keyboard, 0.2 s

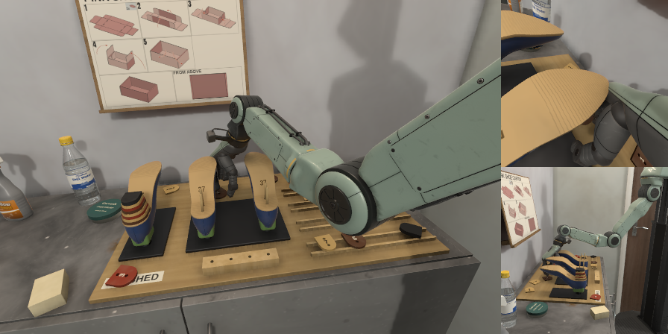R -102 374 632, -1 97 -23, -56 19 81, 42, tips 19 14 143, 20 98 144, 8 52 89, -14 48 80. Base. Camera 423, -2 43 90, 100 5 0

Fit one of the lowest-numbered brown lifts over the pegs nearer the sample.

> a1 f9
